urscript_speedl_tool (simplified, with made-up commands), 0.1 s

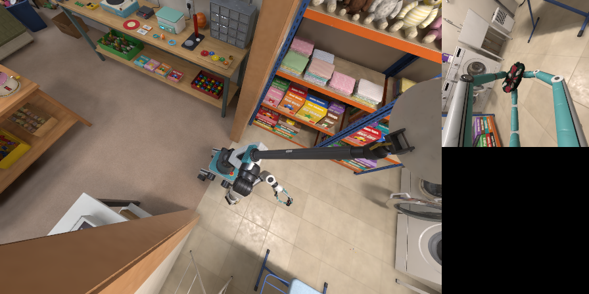R 645 1321 29, 67 42 -61, -31 91 29, 39, tips 0 -29 199, 21 10 199, -23 11 199. Base. Camera 1848, 4 93 37, 100 -5 0

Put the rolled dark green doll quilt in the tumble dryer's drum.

speedl(in_tool([0.000, 0.000, 0.000, 0.00, 0.00, 0.00]), a=5)
rq_move(220)
set_thumb([0.000, 0.000, 0.000])
set_index([0.000, 0.000, 0.000])
set_middle([0.000, 0.000, 0.000])
set_base([0.293, 0.000, 0.01])
